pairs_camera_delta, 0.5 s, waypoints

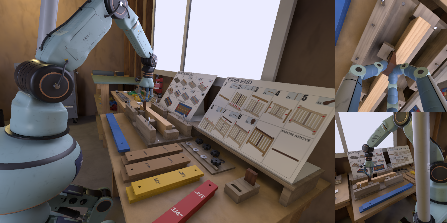R -147 -75 982, -15 92 36, 88 -4 48, 8, tips 0 -16 146, 5 8 142, -7 8 143. Base. Camera 340, 8 -96 -28

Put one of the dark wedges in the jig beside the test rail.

position x=+0 y=+10 z=+1 rotation rx=-0.2 ry=-0.2 rz=+0.1 grip=-8 thumb thumb_x=+0 thumb_y=+21 thumb_z=-12 index index_x=-14 index_y=-15 index_z=-13 middle middle_x=+15 middle_y=-14 middle_z=-12 | base forward=+0 left=+0 turn_left=+0.0
